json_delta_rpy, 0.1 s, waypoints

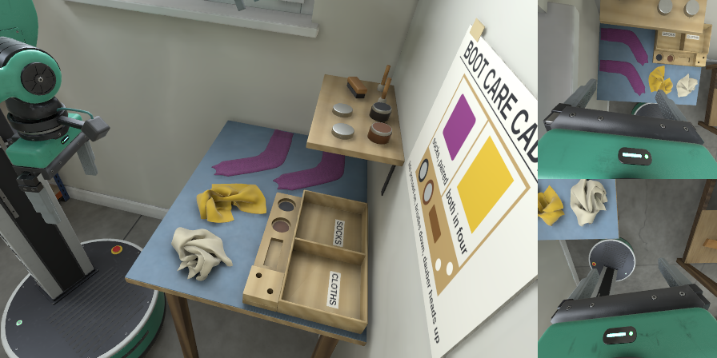R 441 -9 335, 1 -2 -100, 52 -86 2, 110. L 318 633 514, 40 12 -91, 28 -96 0, 110. Base. Camera 916 -150 731, -39 64 -66, 82 57 7

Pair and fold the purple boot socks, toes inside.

{"right": {"position": {"x": 1.9, "y": -6.6, "z": -10.8}, "rotation": {"roll": -0.1, "pitch": 0.0, "yaw": -9.0}}, "left": {"position": {"x": -0.5, "y": -0.4, "z": -0.1}, "rotation": {"roll": 0.4, "pitch": 0.0, "yaw": 0.0}}}
